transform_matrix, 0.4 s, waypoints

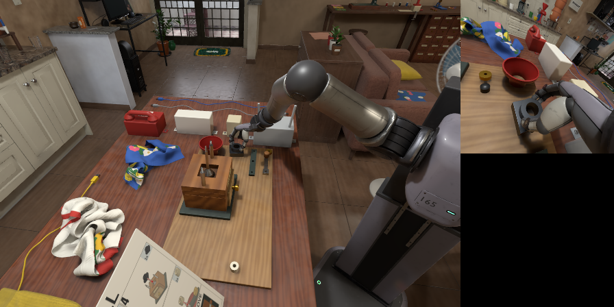R 166 -612 908, 40 -2 -92, -6 -100 0, 36, tips 13 14 104, 20 63 105, 6 63 105, -9 34 52. Base. Camera 713 -104 1501, -54 -54 -65, -70 72 -1
matrix: 0.914 -0.062 0.402 0.166 -0.058 -0.998 -0.022 -0.612 0.402 -0.003 -0.915 0.908; gripper: 0.036; thumb: 0.013 0.014 0.104; index: 0.020 0.063 0.105; middle: 0.006 0.063 0.105; ring: -0.009 0.034 0.052
base: 0.000 0.000 0.000

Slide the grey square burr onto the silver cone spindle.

matrix: 0.909 0.073 0.411 0.188 0.068 -0.997 0.028 -0.604 0.412 0.002 -0.911 0.992; gripper: 0.021; thumb: 0.014 0.032 0.100; index: 0.019 0.054 0.103; middle: 0.005 0.054 0.103; ring: -0.009 0.034 0.049
